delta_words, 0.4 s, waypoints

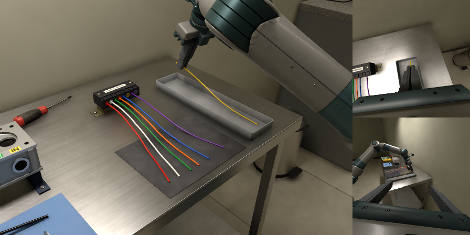R 600 234 1157, -91 32 -26, -24 12 96, 128. L 31 451 1010, -27 91 33, 79 1 62, 3. Base. Camera 542, 1 55 84, 100 -3 0

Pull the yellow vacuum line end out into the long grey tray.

R near 1 tipaway 0 L down 60 near 1 tipaway 0 close 3 B500500500
